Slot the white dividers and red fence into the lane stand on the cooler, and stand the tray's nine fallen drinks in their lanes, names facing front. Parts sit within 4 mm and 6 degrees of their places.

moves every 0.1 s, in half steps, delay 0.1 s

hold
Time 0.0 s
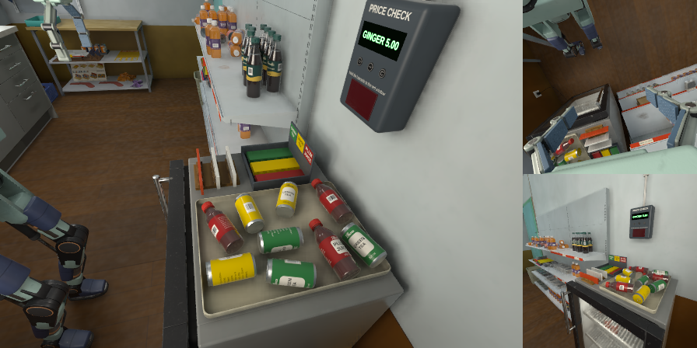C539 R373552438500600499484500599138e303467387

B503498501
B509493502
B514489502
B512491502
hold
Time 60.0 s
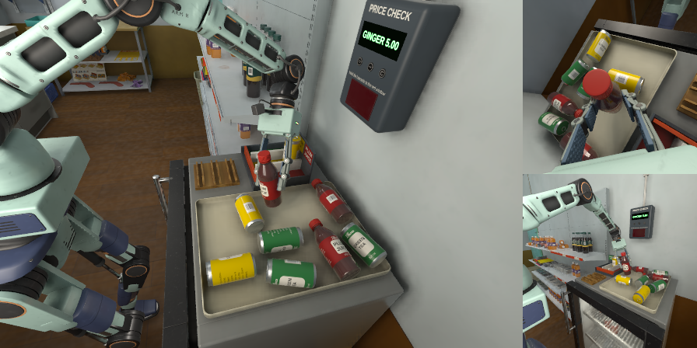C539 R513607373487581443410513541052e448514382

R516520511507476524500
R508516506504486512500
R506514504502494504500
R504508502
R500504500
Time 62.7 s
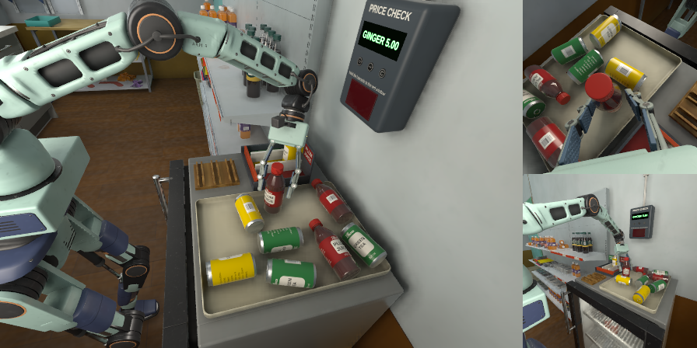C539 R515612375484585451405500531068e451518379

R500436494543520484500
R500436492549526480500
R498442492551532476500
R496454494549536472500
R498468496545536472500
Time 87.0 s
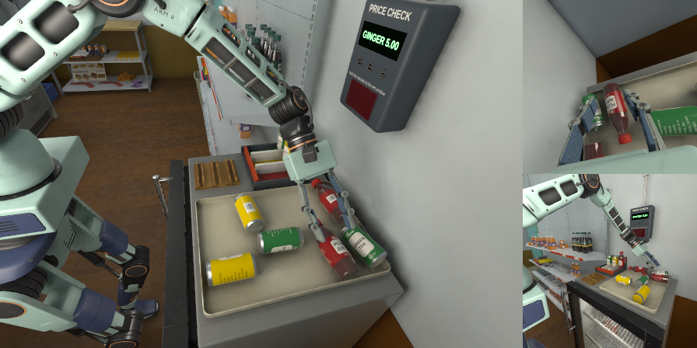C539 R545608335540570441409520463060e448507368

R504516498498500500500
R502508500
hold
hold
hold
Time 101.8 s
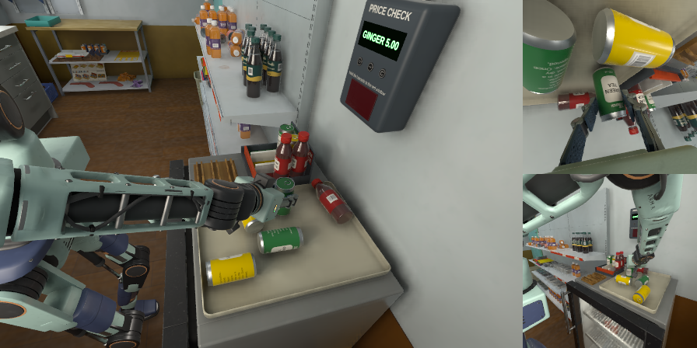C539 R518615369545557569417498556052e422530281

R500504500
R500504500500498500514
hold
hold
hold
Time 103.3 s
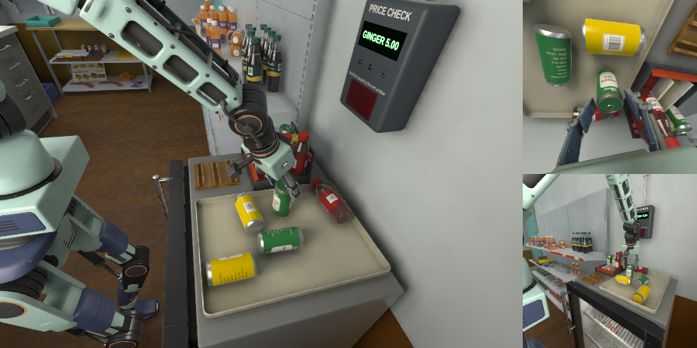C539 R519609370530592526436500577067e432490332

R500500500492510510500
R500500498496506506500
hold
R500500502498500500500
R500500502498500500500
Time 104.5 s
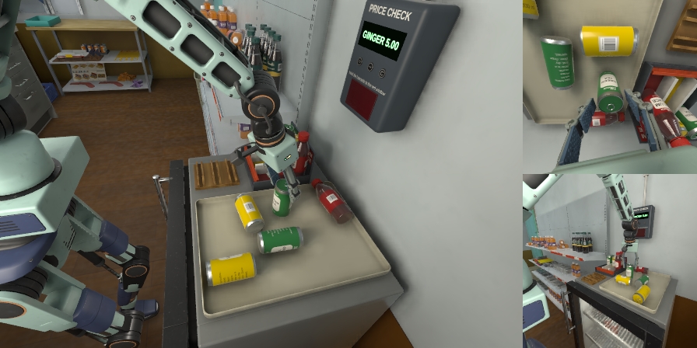C539 R519609370527594519441500581065e433489339

hold
hold
hold
hold
R500496500
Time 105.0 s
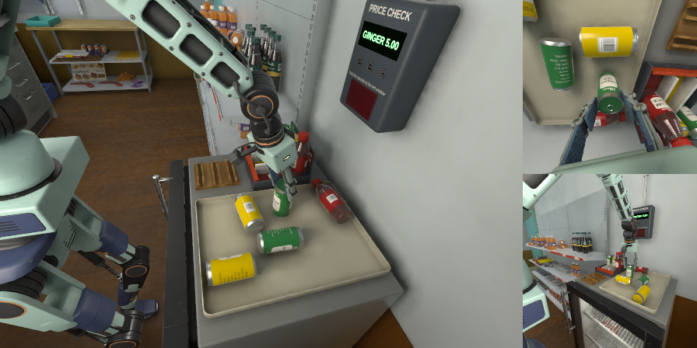C539 R519609370527594519442500581052e433489339

R498476502
R496452508
R483438527500502500500
R470434551500504500500
R455440578500506500500
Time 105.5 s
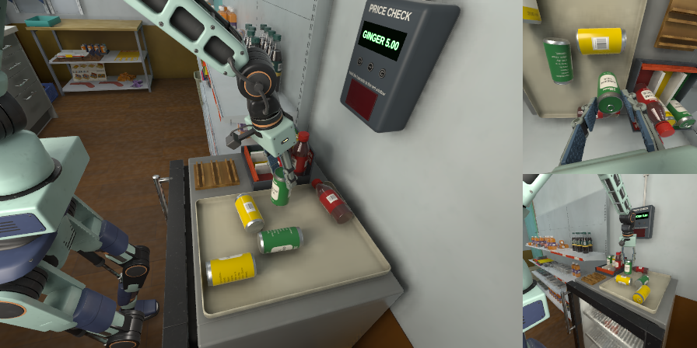C539 R516597376527594519443500582052e425483343

R448450594500506500500
R448464604500506502500
R450474610500508502500
R456484612500508500500
R464492615502506500500
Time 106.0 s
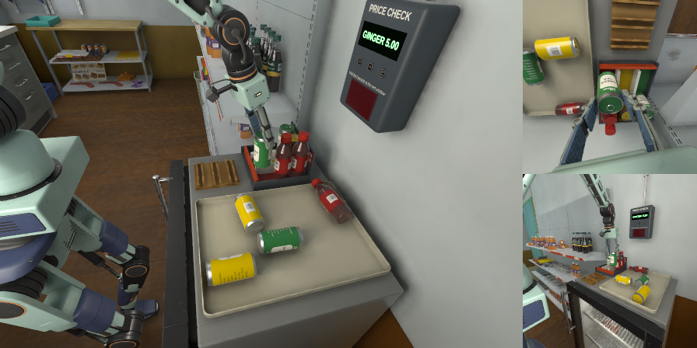C539 R502588404529594516449501586052e415476358

R480500617502506500500
R498510614502506500500
R518518597502506500500
R537522573
R542520548502502498500
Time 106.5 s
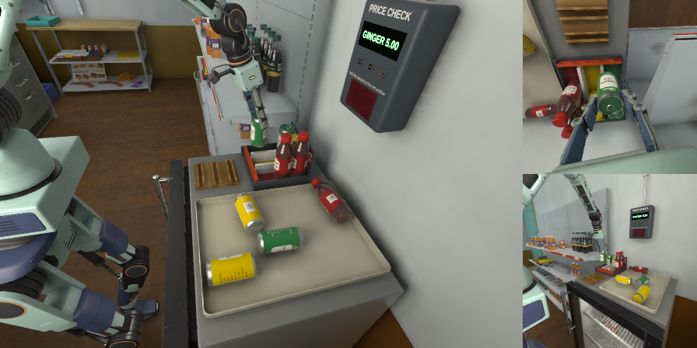C539 R504591432529595515454500589052e423483374

R539516524
R528508511
R518502505
R508502502
R504500500
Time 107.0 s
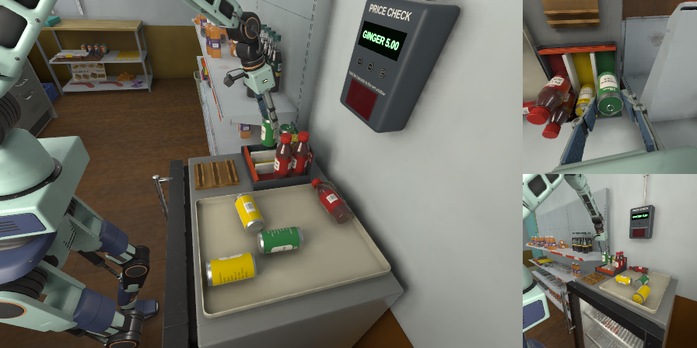C539 R511594436530594515454500589052e428488377

R502498500
hold
hold
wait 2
R506510502
R510520502498500498500
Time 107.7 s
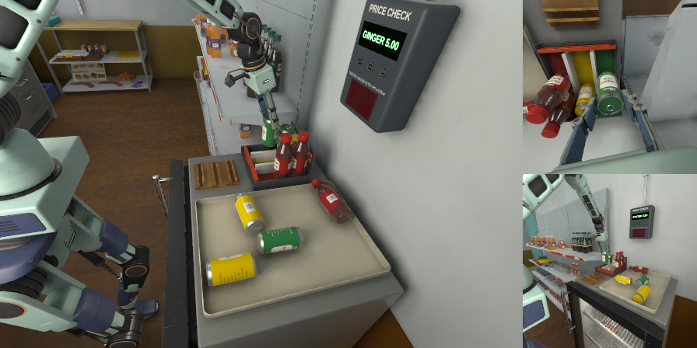C539 R511594436530594515454500589052e429489377

R508530502
R502530502
R500530498
R500526500
R498520500
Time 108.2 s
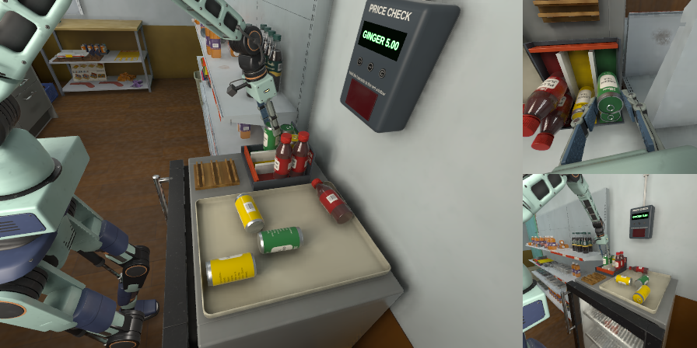C539 R513603436531594514454501589052e432493380

R498512500
R500506500
R500504500
hold
hold
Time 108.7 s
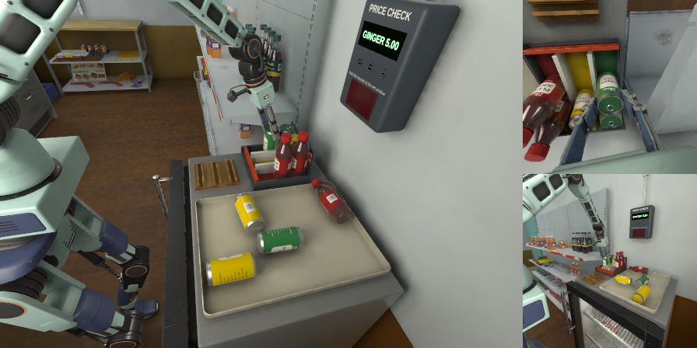C539 R513605437531594514454501589052e432493380

R498502498500500500510
R500502498500500500504
R500502500
hold
R500486500
R500460500
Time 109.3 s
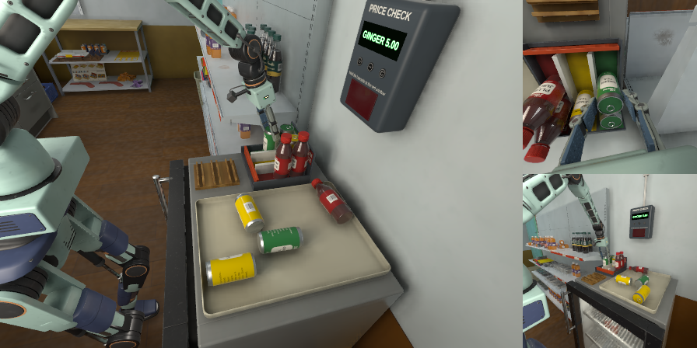C539 R513605436531594514454501589056e432493380

R498440492500504500500
R495436480496514502500
R492450458492528504500
R486468435486544501500
R483484417484556499510
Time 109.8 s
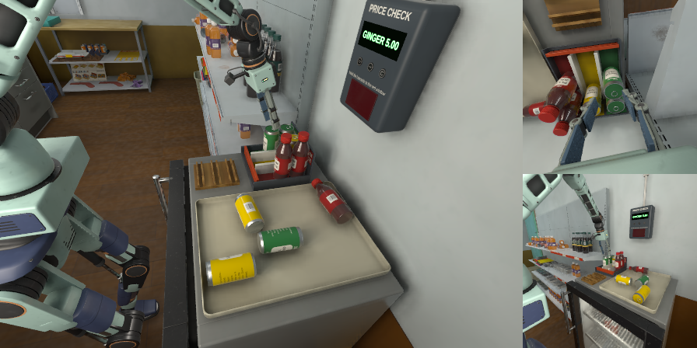C539 R511591429532595506469505595056e424486380

R481496413482560495500e473490519
R483506409482560493500e479496523
R483512409482562489500e481500531
R481516411481560483500e485504533
R481522411481558479500e489510538
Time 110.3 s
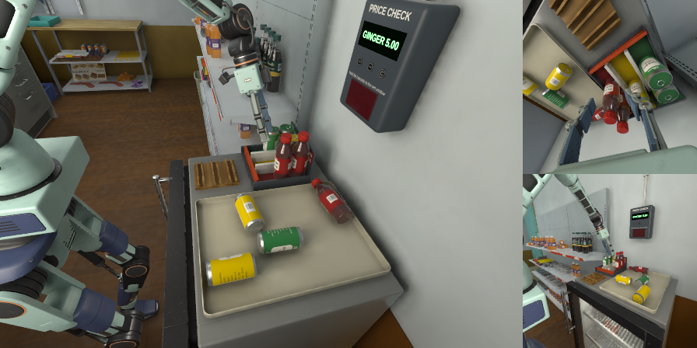C539 R506591405532591473526519595066e418485386

R481526411483556475500
R481528411483554473500
R481530413481550471500
R481534413481550467500
R483538419483546465500
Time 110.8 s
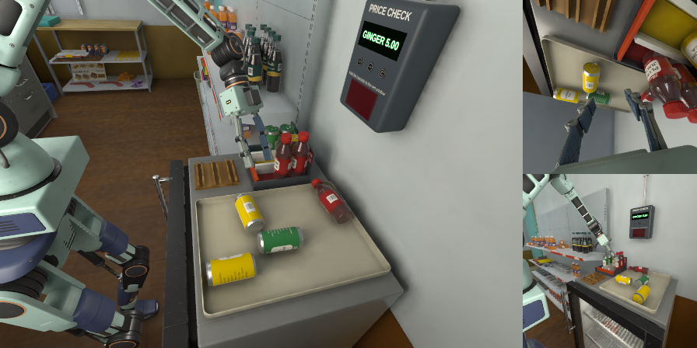C539 R501598380531575442573520565066e416491398

R485540423483540463500
R488538436487532469500
R490534454491522476500
R493528472493512484500
R497522486496506492500
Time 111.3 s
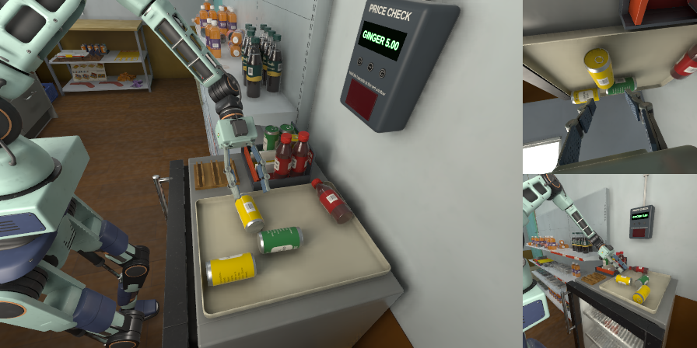C539 R498608363530558425592502538066e418503411

R498516494
R500510498
hold
hold
hold
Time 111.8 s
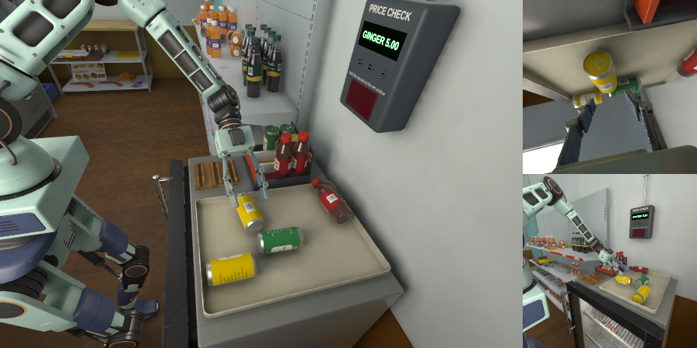C539 R498611362530557424593500537066e418505412

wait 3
R500522498
R498544498
R498552500
R500548500
R500536500500500500500
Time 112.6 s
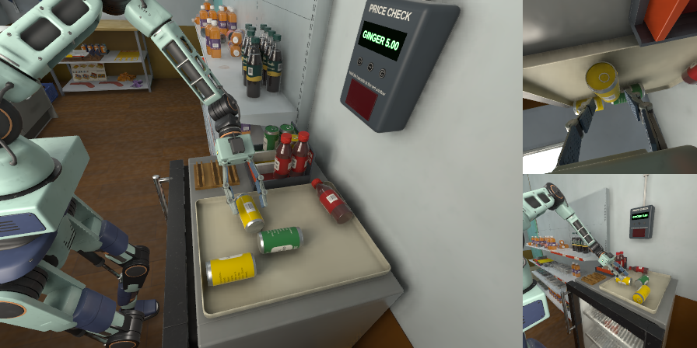C539 R497619362530557423593500537066e421513416

R500524500
R500514500
R500508500500500500482
hold
hold
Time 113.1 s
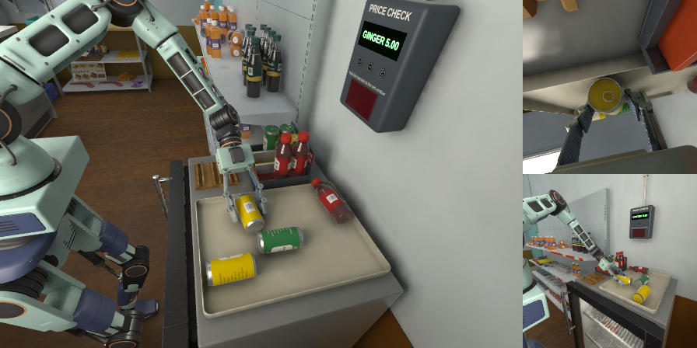C539 R497625362530556423593500537061e422516417

hold
R500496500
R502480502504500504500
R504464502508500508500
R506464504519496521500
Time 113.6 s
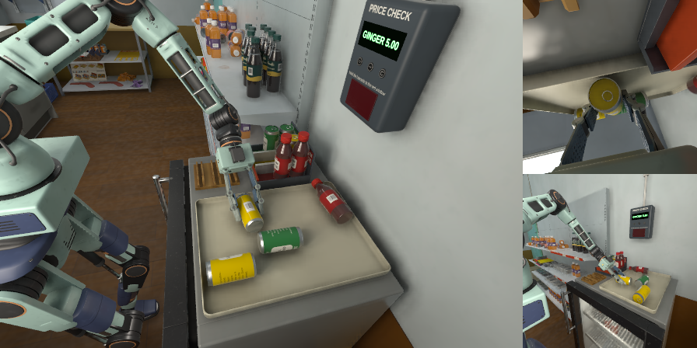C539 R498622362529559424593502537050e422511414

R510472508531494533500
R516478509540492544500
R520480511546488548500
R522482513550486546500
R522484513552484544500
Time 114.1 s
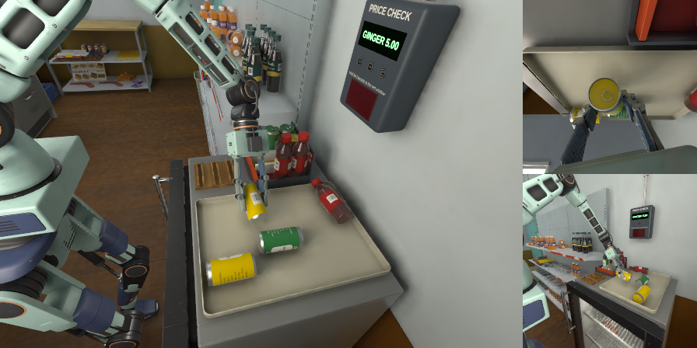C539 R501616365507587451586520548050e434496383

R522486513554484542500
R520490513556484542500
R519494515559482540500e564558394
R520496513559482536500
R520498511557486530500
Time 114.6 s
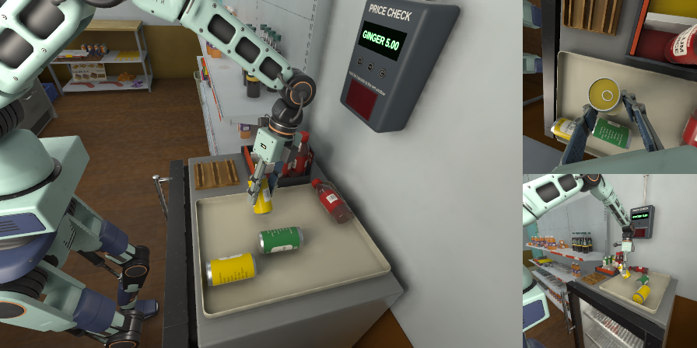C539 R506613369473596498567520571050e450508355

R516502511553488526500
R512506508541490522500
R508508506529494515500
R504508506518496507500
R502508502508498502500
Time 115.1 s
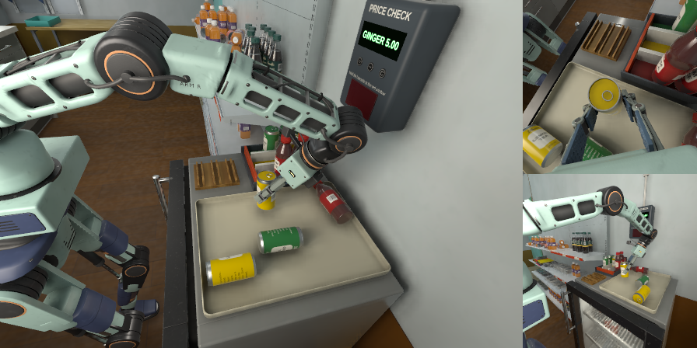C539 R510615371453583531558503582050e459529344

R500508500
R500506500
R500502500
hold
hold
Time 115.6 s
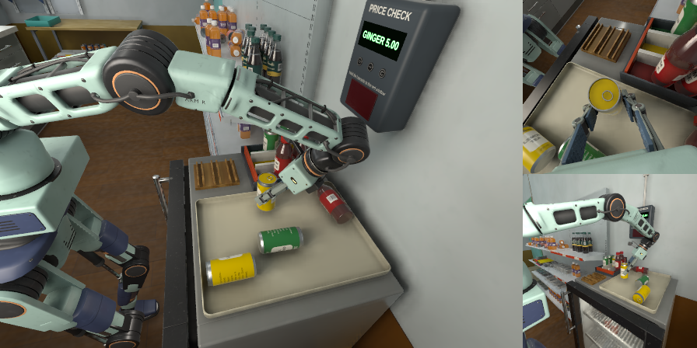C539 R510617372452582532557502582050e460531344

hold
hold
R502506500504500504500
R502514498506500506500
R500518498
R498512500
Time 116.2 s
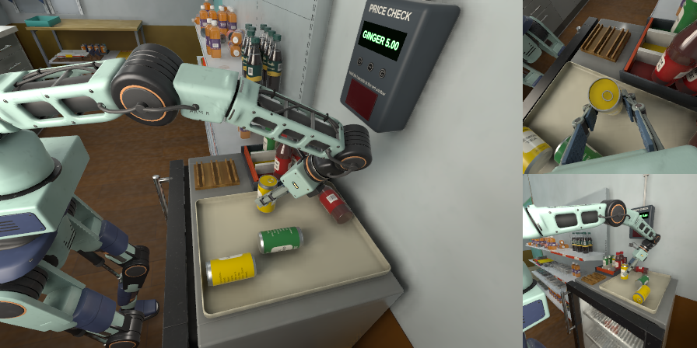C539 R510619371450580534557501582050e461536344

R498506502
R500506500500500500518
hold
hold
hold
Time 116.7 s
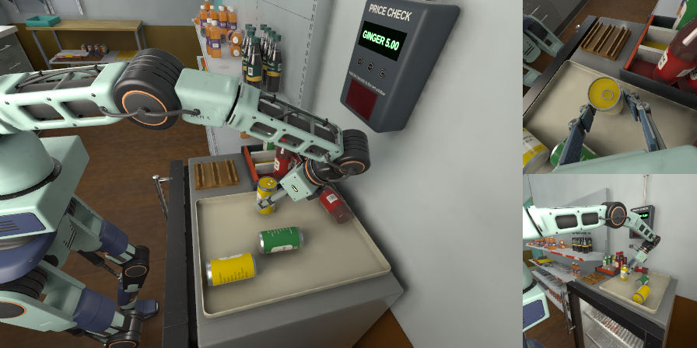C539 R510620371450580534557501582068e461537344

R500498500
R500488502494500492500
R498474502487500481500
R496460502477498469500
R496458502472498459500
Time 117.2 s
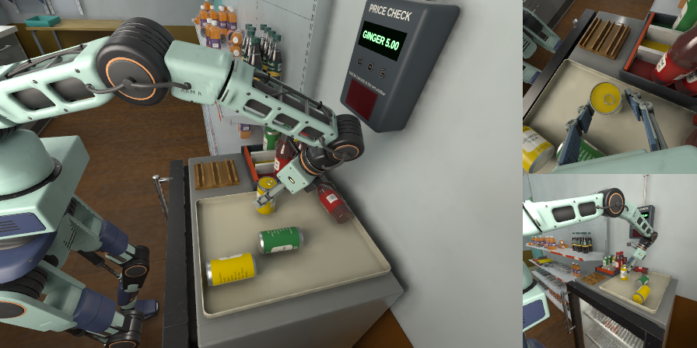C539 R510616372461589526557501582068e456520346

R494462502468496455500
R492470504470496455500
R494482504475496463500
R496492502481496473500
R500498500489498484500
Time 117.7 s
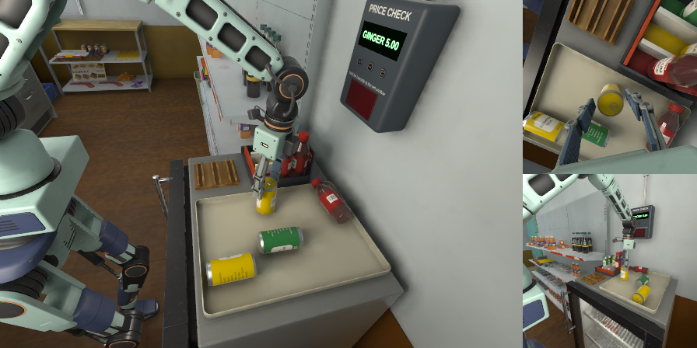C539 R508609372497600501554501584068e437492356

R500500500492500490500
hold
R498502502498498498500
hold
R500500500
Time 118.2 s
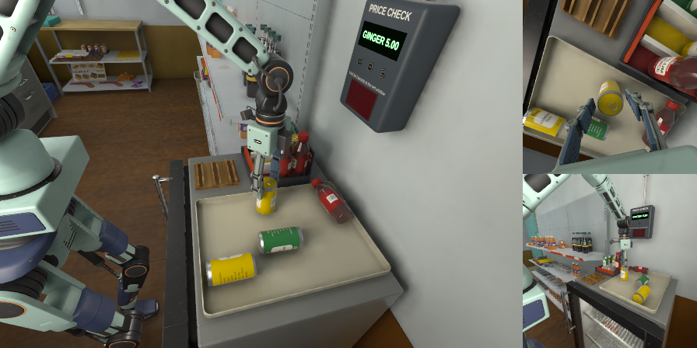C539 R508609372502600498554501584068e435490358

hold
hold
hold
R500500500500502500481
hold
hold
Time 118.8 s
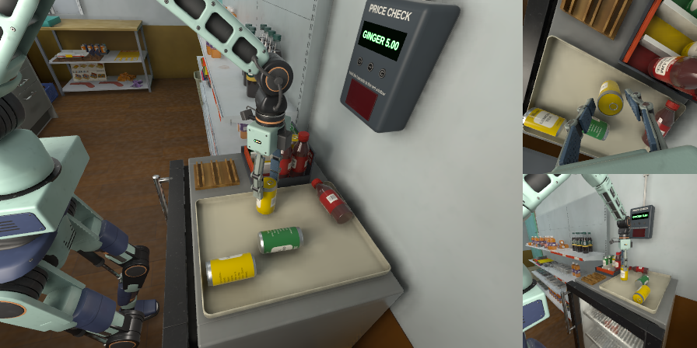C539 R508609372502600498554501584065e435490358

hold
hold
hold
R498486502
R498462508500498500500
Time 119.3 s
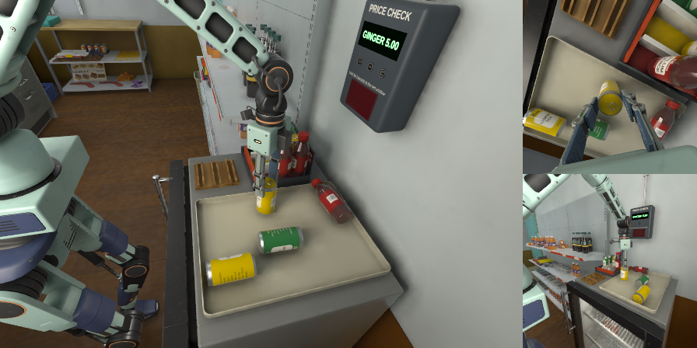C539 R508608372502600498554501584050e435490358

R495438530
R490424560500496500500
R487420588
R488424606500494500500
R494440616500494500500
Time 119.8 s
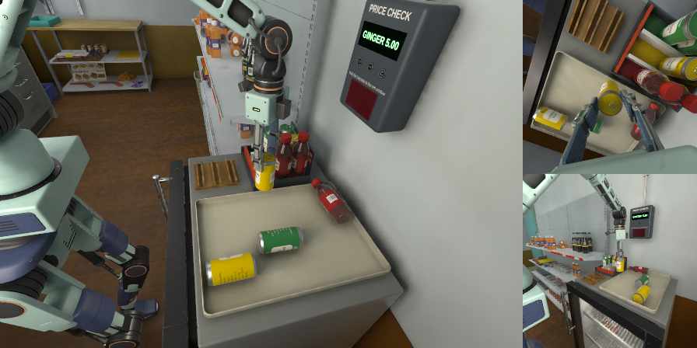C539 R506590387502600498552501585050e428485364

R501456620500494500500
R514484613500494500500e528536545
R528514595500496500500
R536538563500498500500
R537544539502498500500
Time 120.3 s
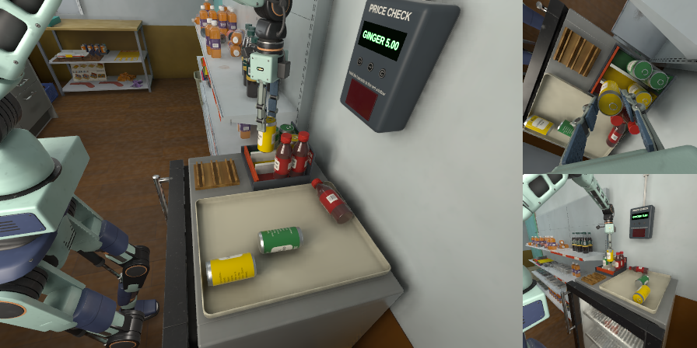C539 R510586416502600497548502588050e436495377

R527538519
R520526507
R512514502
R506506500
R502502500500500498500
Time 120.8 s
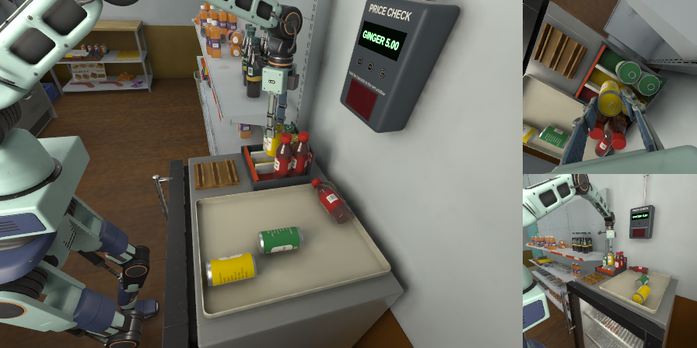C539 R516594421502600497547501588050e440502380

hold
hold
hold
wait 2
R506510502
R512520502
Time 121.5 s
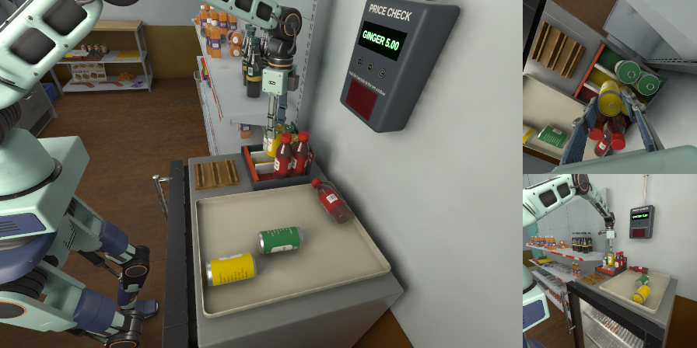C539 R516594421503600497547501588050e441502380

R510530502
R504530502
R498530500
R498528500
R500520500
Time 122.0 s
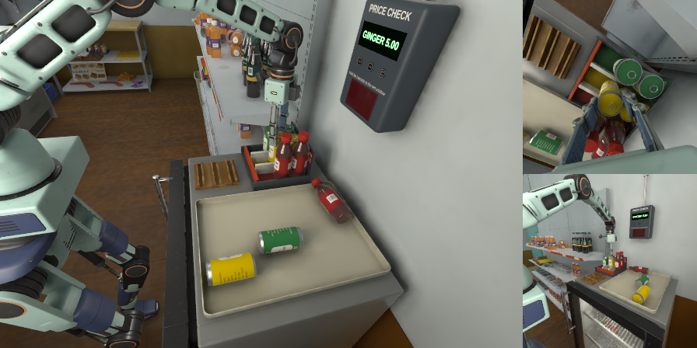C539 R517603421502600497547501588050e443506381

R500512500
R500506500
hold
R498502500
hold
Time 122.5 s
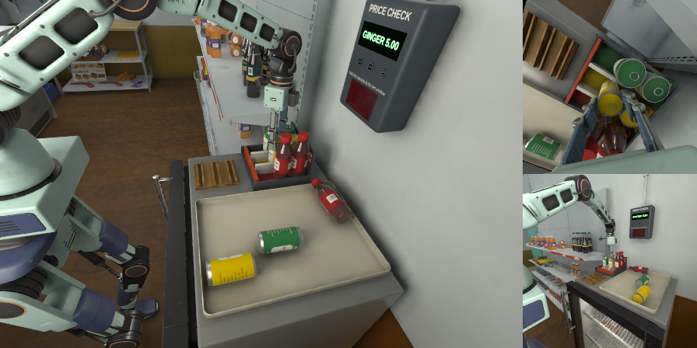C539 R517605421503600497547501588050e443507381

hold
R500502500500500502507
hold
hold
hold
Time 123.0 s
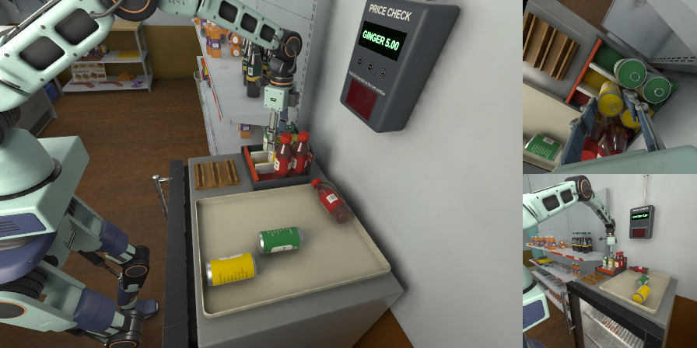C539 R517606421502600497547501588057e444507381

R500486500
R500460500
R500434500
R500418498
R495426482502496498500
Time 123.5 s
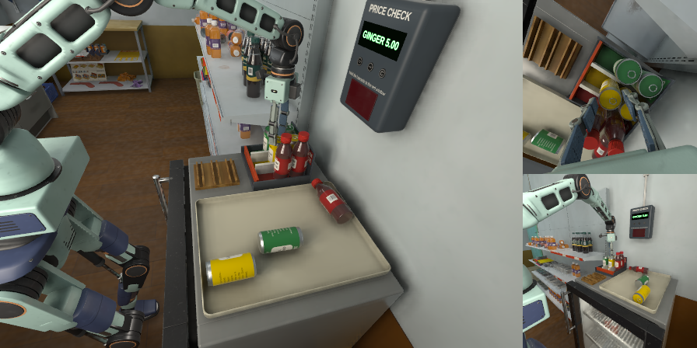C539 R517595421502600497547501588057e441503381

R488448455502490494500
R479470423504484492510
R474484397504480490500
R470496383504478488500
R469504381504476488500
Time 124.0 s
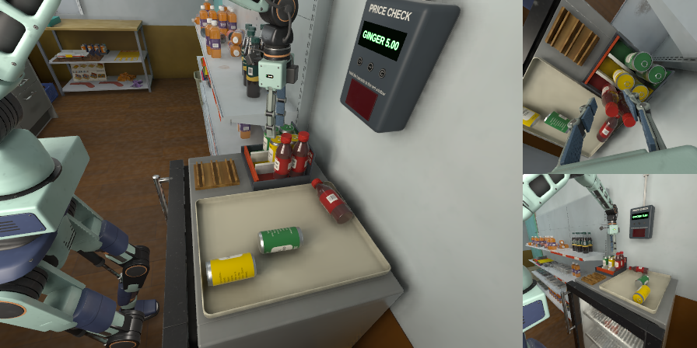C539 R512585402510600502534495594067e428485365

R467510381504476488500
R467516381502476488500
R467520379502476488500
R469522379503476486500e456478438
R469526381501476486500e460484440
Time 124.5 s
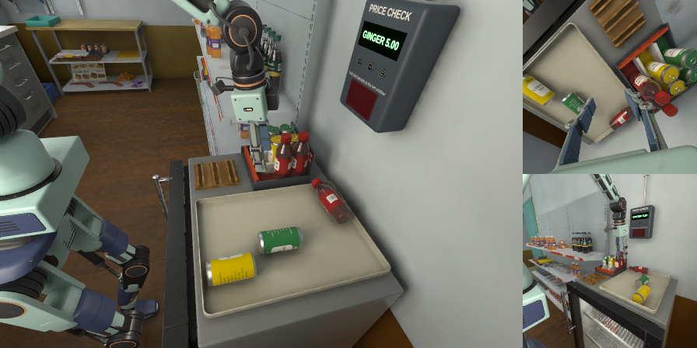C539 R503589369521597510511488599067e413475347

R469530381499476486500
R468532383501476486500
R468538383501478486500
R468544387499480486500
R472548399497480486500
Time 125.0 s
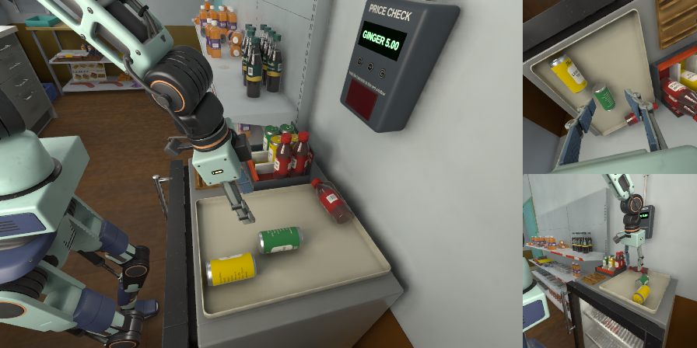C539 R494598336532593517488486598067e406475329

R475550415498482488500
R482546441498488492500
R489540468498494496500
R496528490498498498500
R498518498
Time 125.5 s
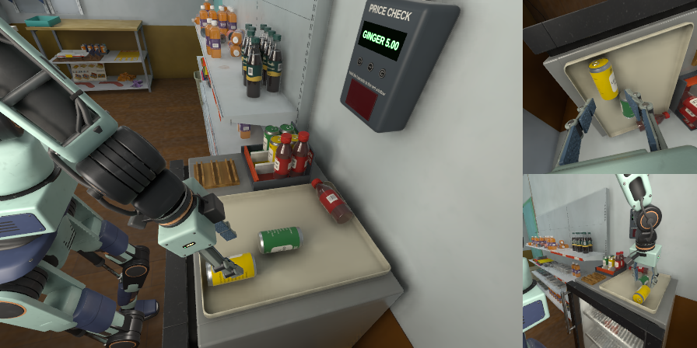C539 R489610320537591520475489596067e405481314

R498510500
R500506500
hold
hold
hold
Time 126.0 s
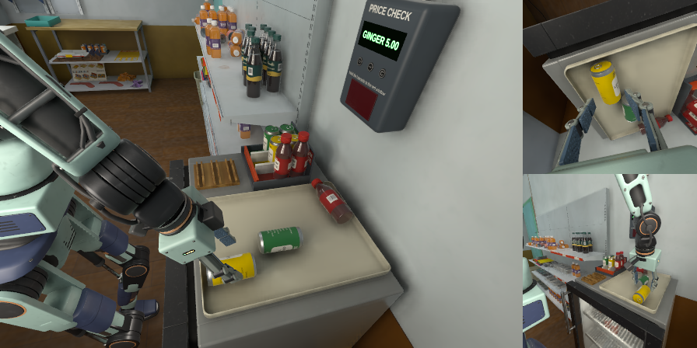C539 R489612320537591520475489596067e406482313

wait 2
R500520502
R498542506500498500500
R498552506
R500548504
R500536504
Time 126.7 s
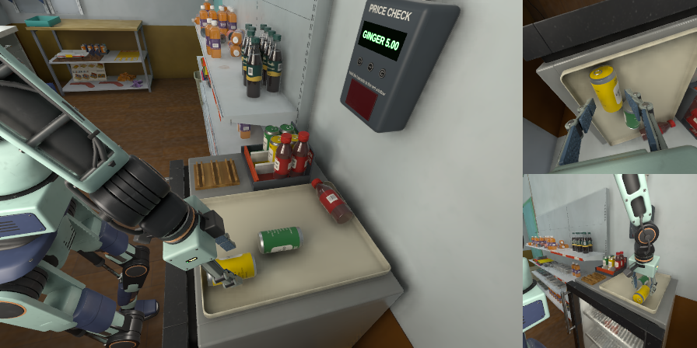C539 R489621321537591520474489596067e411487308

R498522502
R498512502
R500508502500500500482
R500504500
hold
